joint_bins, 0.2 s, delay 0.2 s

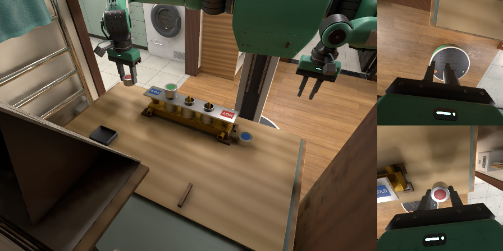R joints 77 90 -78 118 89 -88 38, 430 -496 90, 2 0 -100, -17 -98 -1, 44. L joints 99 43 -96 136 -86 86 -97, 380 140 118, 0 0 -100, -16 -99 0, 26. Torso joints 549. Camera 1075 -76 560, -69 -19 -70, -27 96 1

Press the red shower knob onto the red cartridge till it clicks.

136 104 135 131 136 115 156 77 128 128 128 128 127 128 128 61 129
